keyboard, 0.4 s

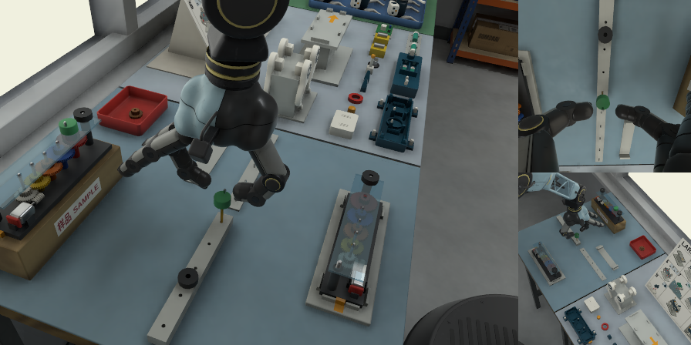R -17 422 438, -4 100 1, -95 -5 32, 32, tips 0 -29 158, 30 124 157, 0 26 160, -30 123 159. Camera 502, 5 66 75, 100 -8 0

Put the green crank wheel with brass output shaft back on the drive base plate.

> f19 x1
